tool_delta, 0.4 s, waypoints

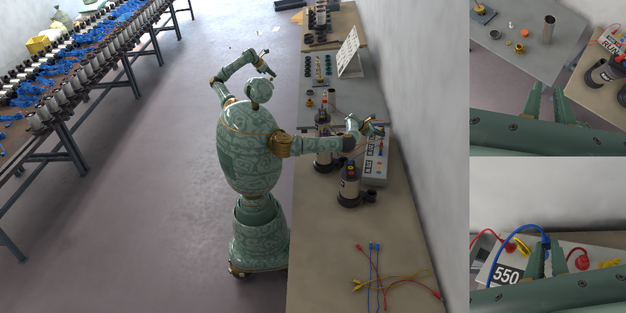R 632 1318 1733, 82 57 4, 5 -1 -100, 12. L 72 1041 2129, 63 77 11, 18 -1 -98, 20. Base. Camera 1428, -10 61 79, 99 17 0

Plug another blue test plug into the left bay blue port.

R484483508500500500488 L500500500 B500500500
